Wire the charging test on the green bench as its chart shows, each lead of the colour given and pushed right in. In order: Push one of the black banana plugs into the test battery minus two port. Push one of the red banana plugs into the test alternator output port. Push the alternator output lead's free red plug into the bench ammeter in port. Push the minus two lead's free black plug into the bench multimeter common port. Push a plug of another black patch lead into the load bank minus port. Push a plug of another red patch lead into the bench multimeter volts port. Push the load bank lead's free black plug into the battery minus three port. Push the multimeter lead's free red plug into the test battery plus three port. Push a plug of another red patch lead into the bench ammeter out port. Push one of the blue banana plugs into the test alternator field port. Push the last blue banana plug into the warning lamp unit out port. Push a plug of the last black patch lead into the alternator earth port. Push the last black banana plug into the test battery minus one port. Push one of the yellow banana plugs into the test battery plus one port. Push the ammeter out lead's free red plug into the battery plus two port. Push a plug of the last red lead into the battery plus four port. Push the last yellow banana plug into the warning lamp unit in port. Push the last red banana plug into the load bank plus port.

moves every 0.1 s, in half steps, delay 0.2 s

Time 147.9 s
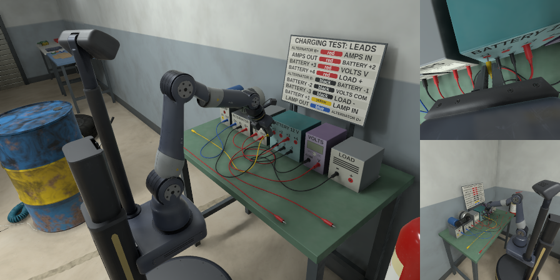C529 R555655535541587528557499418011e469570474

R519498512
R518498511
hold
hold
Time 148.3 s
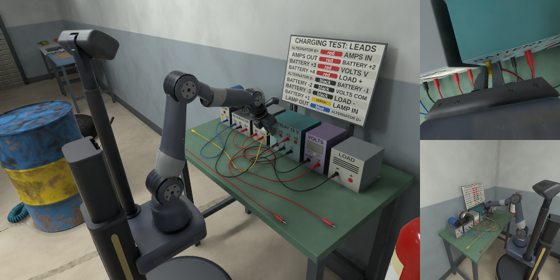C529 R557655536540588527557499418011e471571476

R505498503503500497500
R500500500501500499510
R500500500500500500508
R499500499
hold
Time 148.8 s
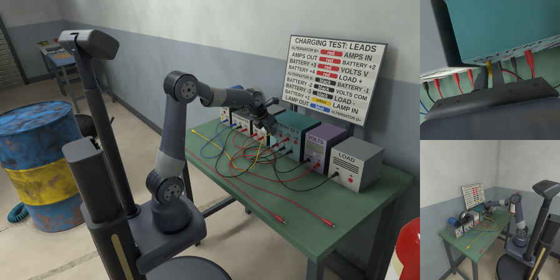C529 R557655536540587527557500418015e471571475

R497496497
R492484494
R485468486500502500500
R482450465500512500500
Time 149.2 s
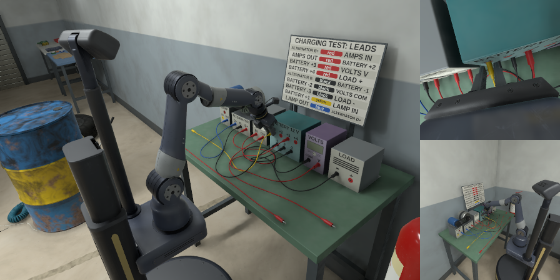C529 R557655536540588527557500418019e471571475

R485444444500524500500
R502462421500530500500
R518482400500532500500
R525492392500532500500
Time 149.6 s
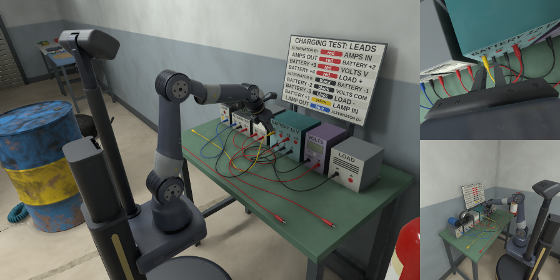C529 R554647531542588525552500414019e464568470

R526494391500532500500
R528496390500532500500
R526498391499532499500
R525500390499534499500
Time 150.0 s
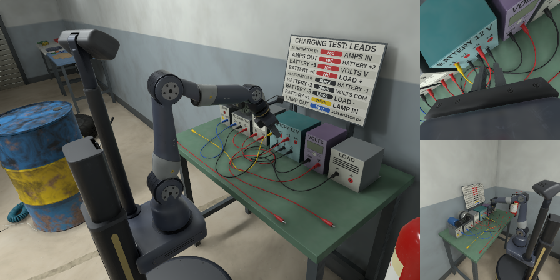C529 R558643507547587513527500404019e459566464

R525500390500534500500
R526500391500532500500
R528500390499532499500
R526500391499532499500
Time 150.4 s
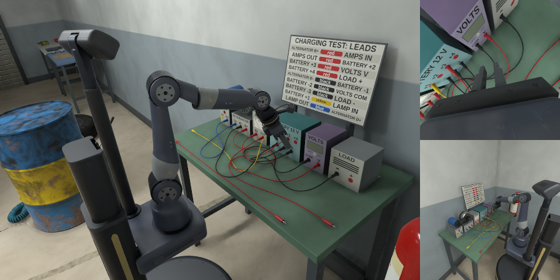C529 R564643483549587501502500400019e459566461

R526500391497534500500
R526506394497534500500
R527514393500534500500
R526524394500532500500
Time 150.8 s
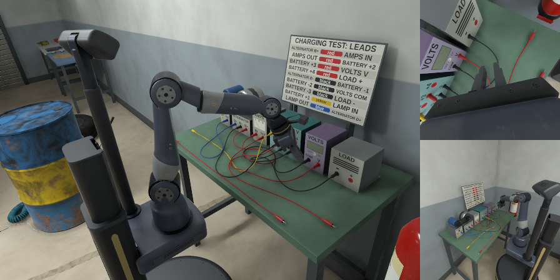C529 R569643462548587491481500402019e462567458

R524534398499532499500
R524544404499534499500
R524554409499534499500
R519566422497532500500
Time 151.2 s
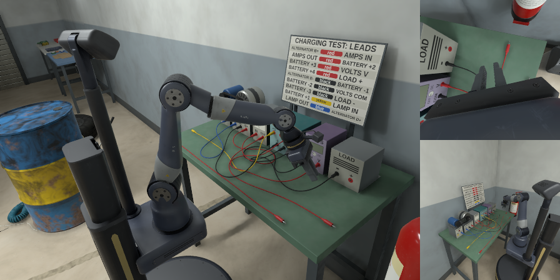C529 R575648437544587478455500411019e471569455

R515572439497530500500
R509562465499524499500
R503544489500516500500
R499524499500508500500
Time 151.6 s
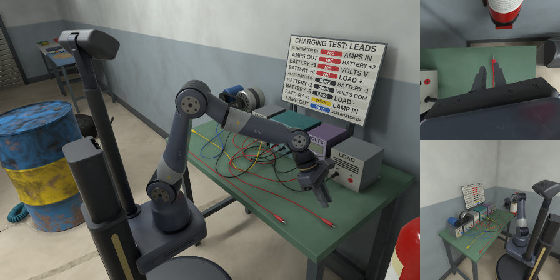C529 R579660421538587468436499423019e484574450

hold
R499500501
hold
hold
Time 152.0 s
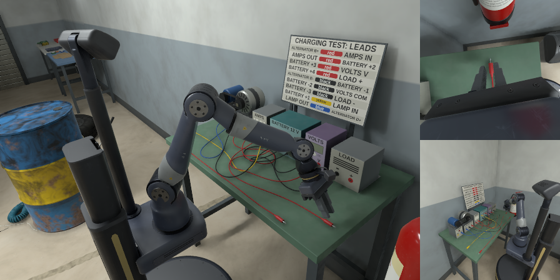C529 R580668418534587464429500430019e488576450

hold
R499500501
hold
R500498503
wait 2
R499500499
R499502499500504500500
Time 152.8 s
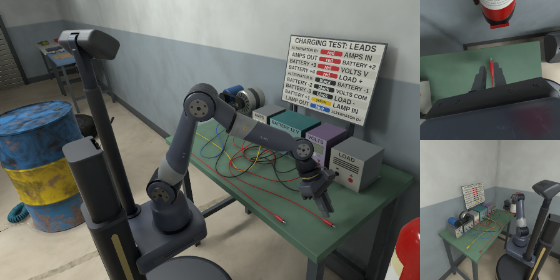C529 R580668418535587464429500430019e488576450

R499508499500508500500
R500516500500514500500
R501524499497522500500
R501532499497520500500
R500534500500510500500
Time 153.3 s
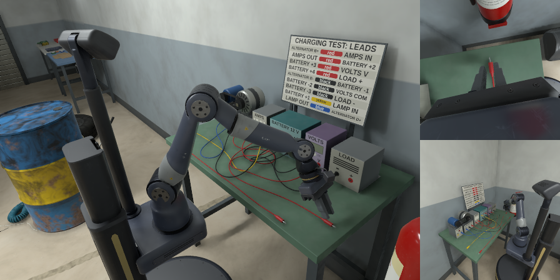C529 R580670418532587462425500434019e490577450

R499528501500504500500
R499514501500502500500
R499504501
R499502499
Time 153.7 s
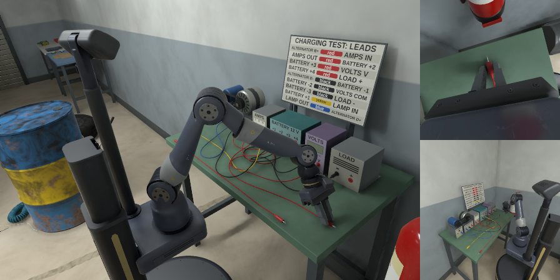C529 R581677418528586458418499442019e495580450

R499502499500500500481
hold
hold
hold
R497500500
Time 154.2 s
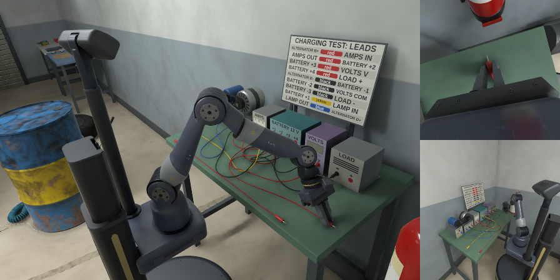C529 R581677418528586458418499442015e495580450

R497484500
R499464501500496500500
R497436508500486500500
R492418521500476500500
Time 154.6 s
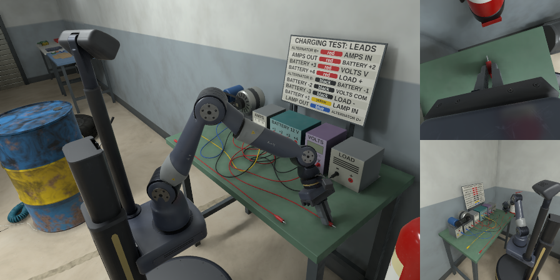C529 R580676418528587458418499442011e494580450

R485414543500468500500
R479422564500464500500
R477428574500464500500
R477434577501464501500
